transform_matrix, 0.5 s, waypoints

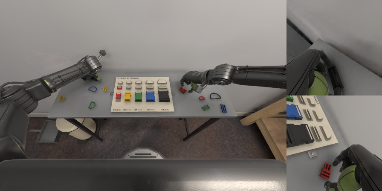R 477 -244 43, 4 -6 -100, 81 58 0, 25, tips 15 19 125, 15 75 125, 6 43 74, -10 40 66, -21 39 59. L 581 315 4, 13 -4 -99, -40 -92 -1, 33, tips 15 -14 110, 16 -79 109, 6 -44 65, -10 -42 57, -22 -41 52. Base. Head 0 57. Camera 92 -1 566, 54 0 -84, 0 -100 0
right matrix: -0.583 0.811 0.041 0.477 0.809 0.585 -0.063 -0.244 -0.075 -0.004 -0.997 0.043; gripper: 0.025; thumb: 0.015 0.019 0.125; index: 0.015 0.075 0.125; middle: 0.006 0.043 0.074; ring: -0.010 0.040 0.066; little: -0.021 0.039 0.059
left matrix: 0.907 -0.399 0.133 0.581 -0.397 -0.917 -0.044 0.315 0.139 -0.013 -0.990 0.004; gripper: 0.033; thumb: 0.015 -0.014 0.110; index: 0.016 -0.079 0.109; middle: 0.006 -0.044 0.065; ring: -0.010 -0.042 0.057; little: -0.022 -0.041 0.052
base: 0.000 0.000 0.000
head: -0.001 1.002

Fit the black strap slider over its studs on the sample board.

right matrix: -0.870 0.484 0.100 0.478 0.480 0.875 -0.057 -0.244 -0.115 -0.001 -0.993 0.044; thumb: 0.015 0.018 0.125; index: 0.015 0.074 0.125; middle: 0.007 0.044 0.074; ring: -0.010 0.040 0.065; little: -0.021 0.040 0.060
left matrix: 0.879 -0.456 0.136 0.579 -0.454 -0.890 -0.052 0.305 0.145 -0.016 -0.989 0.030; gripper: 0.018; thumb: 0.015 -0.017 0.109; index: 0.016 -0.074 0.108; ring: -0.010 -0.042 0.058; little: -0.021 -0.041 0.052
